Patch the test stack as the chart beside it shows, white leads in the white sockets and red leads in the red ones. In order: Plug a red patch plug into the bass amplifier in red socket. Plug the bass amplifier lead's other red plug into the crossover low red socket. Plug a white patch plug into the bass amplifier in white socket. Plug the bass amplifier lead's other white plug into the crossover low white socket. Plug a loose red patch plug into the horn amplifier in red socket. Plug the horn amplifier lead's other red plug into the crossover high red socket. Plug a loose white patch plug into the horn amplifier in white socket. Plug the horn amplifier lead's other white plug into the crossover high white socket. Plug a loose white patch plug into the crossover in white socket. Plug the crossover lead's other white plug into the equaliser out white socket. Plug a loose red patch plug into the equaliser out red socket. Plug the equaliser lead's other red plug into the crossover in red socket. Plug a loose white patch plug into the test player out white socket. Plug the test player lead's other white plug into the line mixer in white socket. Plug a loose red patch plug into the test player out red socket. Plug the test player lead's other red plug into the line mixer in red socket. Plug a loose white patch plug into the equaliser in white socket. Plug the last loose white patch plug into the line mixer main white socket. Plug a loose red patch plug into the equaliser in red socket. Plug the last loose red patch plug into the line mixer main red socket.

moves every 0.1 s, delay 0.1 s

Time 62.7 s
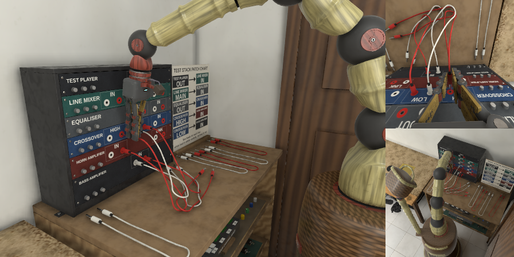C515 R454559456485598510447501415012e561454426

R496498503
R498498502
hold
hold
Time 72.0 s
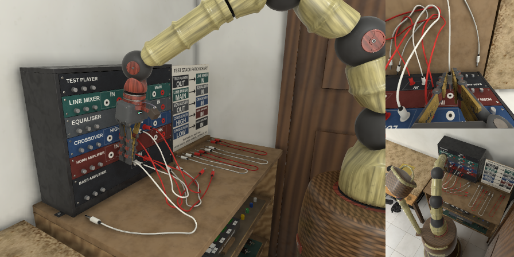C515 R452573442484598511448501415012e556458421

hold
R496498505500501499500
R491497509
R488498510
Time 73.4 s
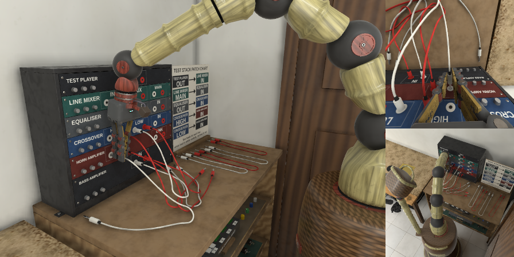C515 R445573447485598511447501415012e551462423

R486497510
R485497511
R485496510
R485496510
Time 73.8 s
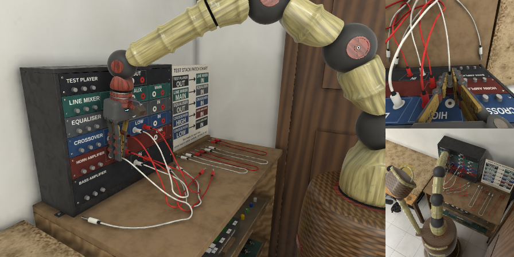C515 R442573449487599510447502415012e547465425

hold
hold
R494497505
R497498504
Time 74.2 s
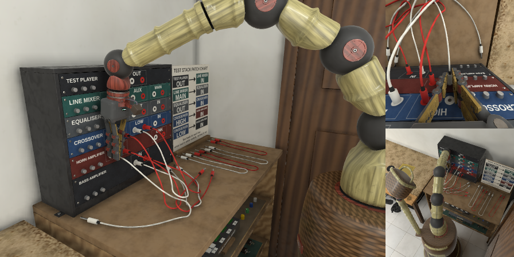C515 R440573449488599510447502415012e545468426

R498498503
hold
hold
R500498503
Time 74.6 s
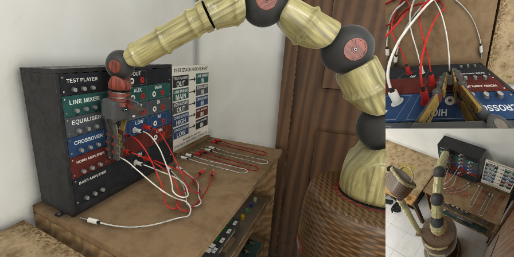C515 R440573449487599510447501415012e546467425

R501498502501501502513
R502499501
hold
hold
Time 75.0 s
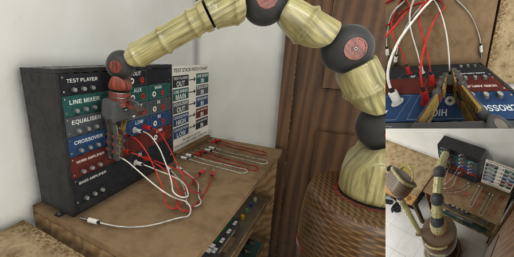C515 R440573449486598510447501415012e547466425

hold
R502498501500500501500
R502496500
R505490498
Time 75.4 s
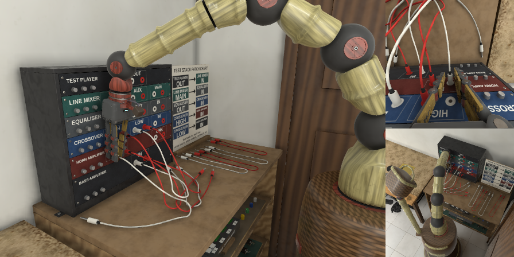C515 R440573450485598511447501415025e547465425

R509483494
R514477483500499500500
R515477471500497500500
R504489458500494500500
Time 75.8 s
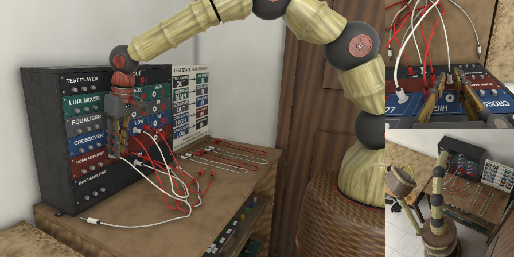C515 R443568447485598511447501415025e551461423

R490506451500492500500
R479524450499491500500
R476531454499491500500
R479537461499491501500
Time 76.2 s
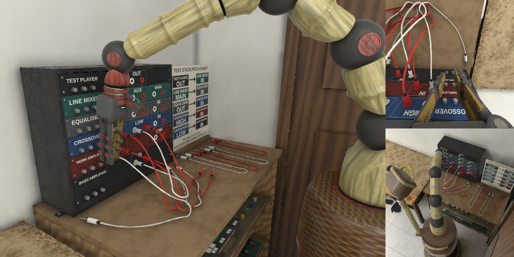C515 R441569428483598509456501410025e550462416

R482539467499492501500
R488537477499493501500
R493532486
R497523495500498501500
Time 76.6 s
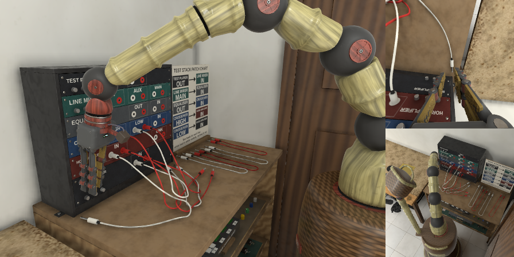C515 R432586414483598507467501406025e539473410

R500516499500499501500
R501507501
hold
hold
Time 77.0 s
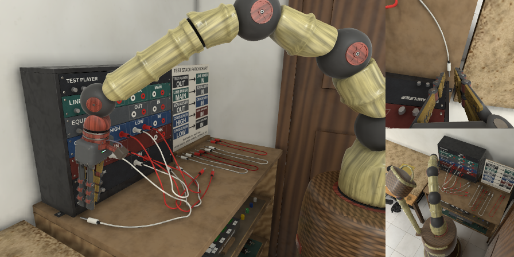C515 R432593413482598507468501405025e538475410

hold
R503507500
R506516500499501500500
R507524500
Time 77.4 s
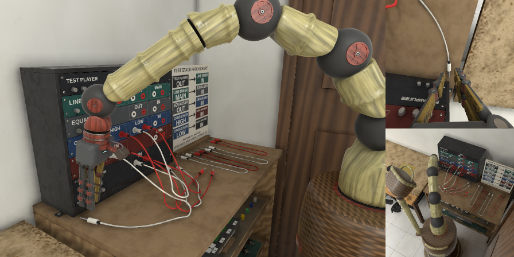C515 R432595413482598506468500405025e537476410

R505524501
R504523501
R503519501
R502512501
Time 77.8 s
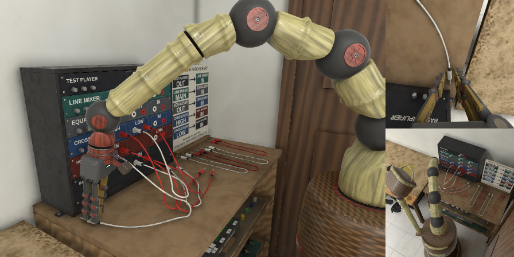C515 R434604413482598506467500406025e536480410

R501507501
hold
hold
R501500500500500500475
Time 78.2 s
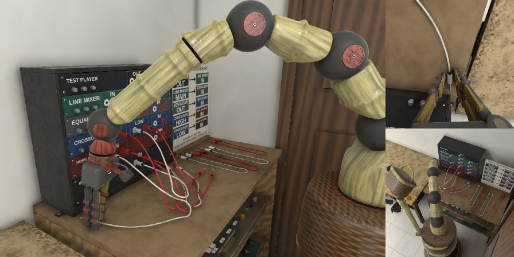C515 R434608413482598506467500405025e535481410

hold
hold
hold
hold
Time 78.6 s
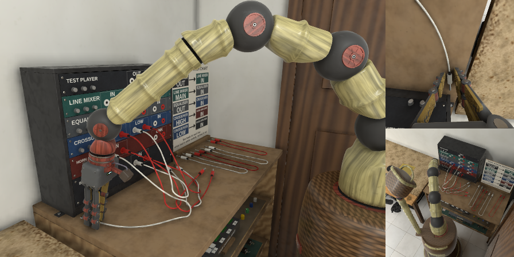C515 R434608413482598506467500405025e534482410

hold
hold
hold
hold
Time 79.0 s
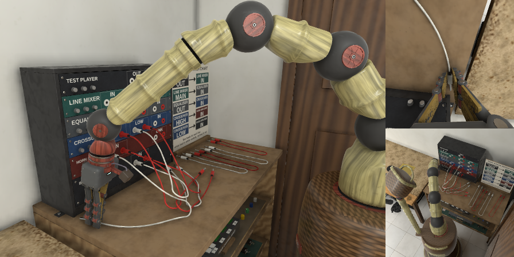C515 R434608412482598506467500405013e534482410

hold
R502497501
R502487501
R503474502500501500500
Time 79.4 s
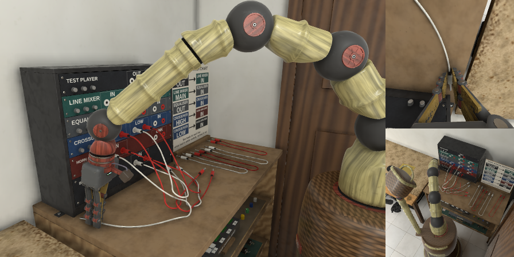C515 R434608413482598506467500405012e535482410

R508456506500503500500
R516445511500506500500
R524441517500507500500
R530442522500508499500
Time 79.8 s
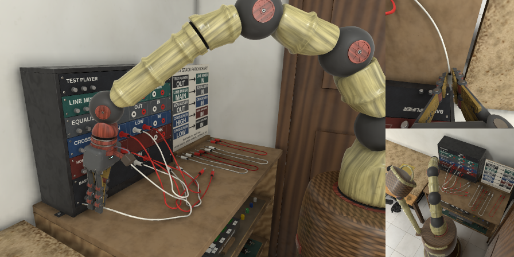C515 R438591415482598507462500407012e544469411

R533446527500508499500
R533449531501508499500
R532453536501508499500
R526456538500507499500
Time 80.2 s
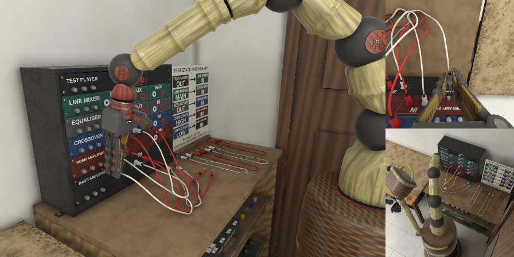C515 R449573424482598509454500411012e556458414

R514466537500505499500
R501477532
R492489523501502499500
R490495515
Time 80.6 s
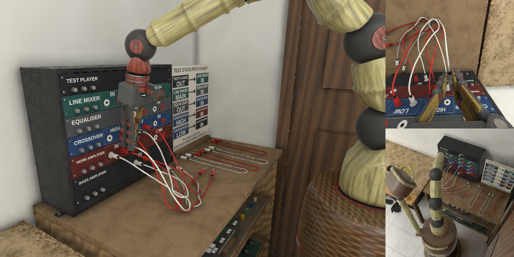C515 R455559438484598510448500415012e563452419

R494498508
hold
hold
hold
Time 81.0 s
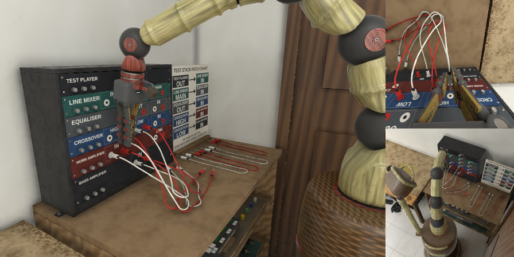C515 R452559442484598511447501415012e561453420

hold
R495499504
R490498508499499499500
R488498509
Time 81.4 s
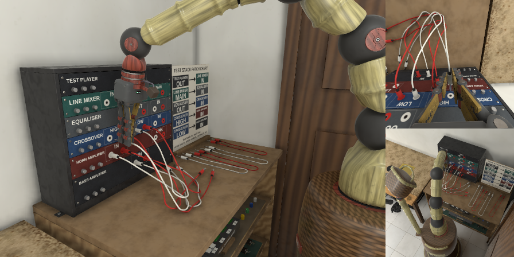C515 R452558442484598511447501415012e560454421

R490499509
R492498507
R493497506
R496498503
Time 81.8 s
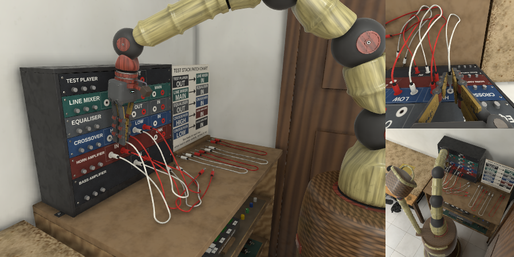C515 R447559446485598510448501415012e556457423

hold
R501498501500500501500
R501498500
hold
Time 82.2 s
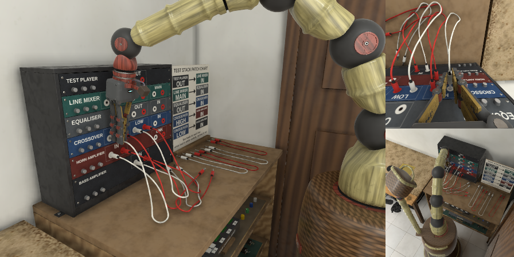C515 R445559446485598510448501415012e555458423

R498498502
R492497506
R487497509
R485497510
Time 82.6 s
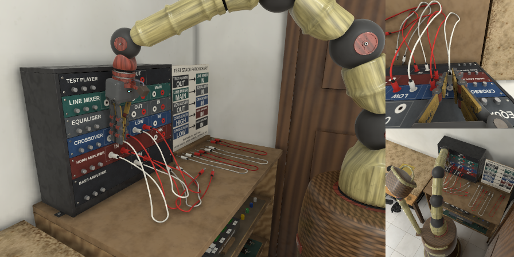C515 R444558447485598510447501415012e554459423

R485497510
R483496511
R482496511
hold
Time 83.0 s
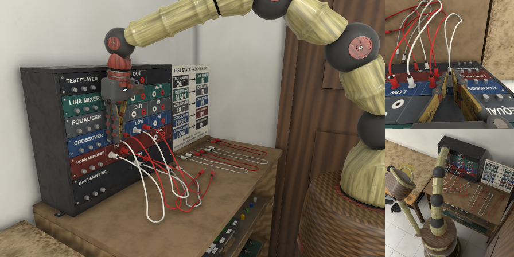C515 R441558449487599509448501415013e549463425

R492497505
R496498503
R498498503
R498498503
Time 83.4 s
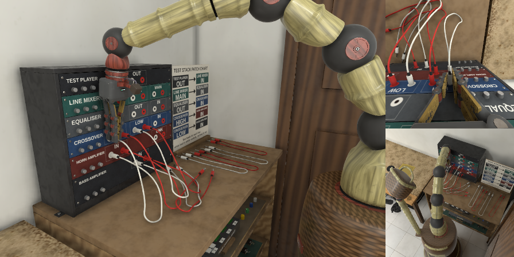C515 R440558449488599509448501415012e548464425

R498498503
hold
hold
R499498502
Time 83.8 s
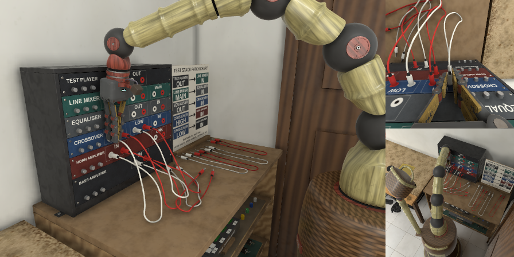C515 R440558449486599509448501415012e549462425

R501498501501500502512
hold
R502498500
hold
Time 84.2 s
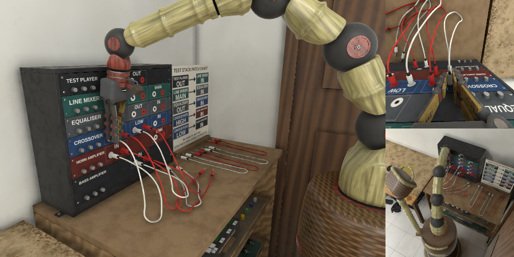C515 R440558449486599509448501415012e550462425

hold
hold
R502499501
hold
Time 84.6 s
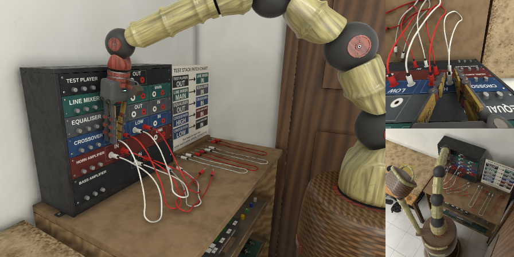C515 R440559449485598510448501415024e551461424

R502497501
R505490499
R511483496500501500500
R524475492500502500500
R537471491500503500500
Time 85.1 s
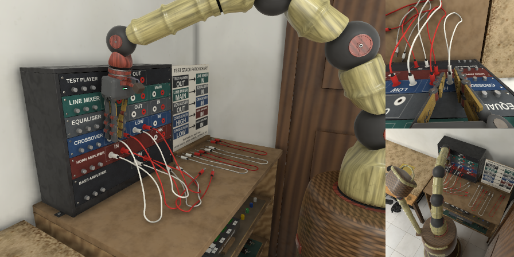C515 R443555448485598510447501415024e556457423

R549471494500506500500
R557475500500508500500
R562482507499509500500
R562486514499509499500
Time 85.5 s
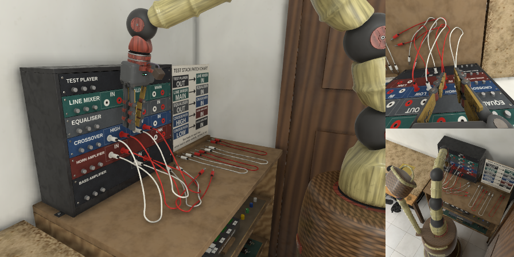C515 R460546446485598512441500419024e570447421

R559493524500509499500
R553501533500509499500
R541513543500509499500
R527522550500509499500
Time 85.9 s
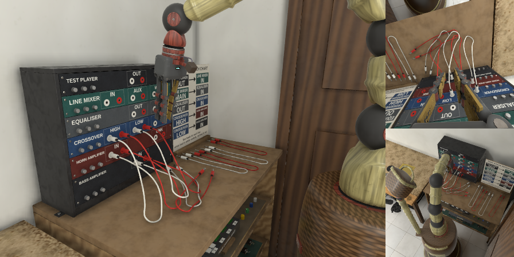C515 R483543454485598513432500427024e588440421

R512531554500509499500
R500534554500509499500
R493538551500509499500
R489540548501509500500
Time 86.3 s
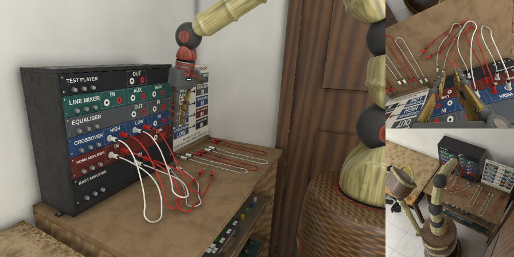C515 R489554475488598514424500435024e585442428

R488543545501509501500
R487545541501509501500
R488547536501509501500
R489548530501507500500
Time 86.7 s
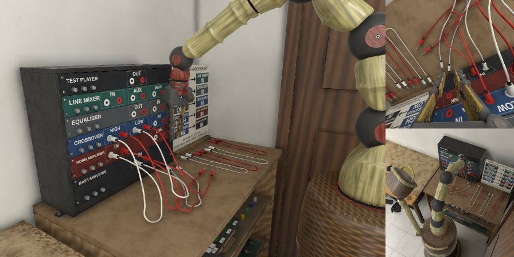C515 R484571493490598515416500446024e572452439

R490541521501504501500
R490532514501502501500
R493522507
R496517503
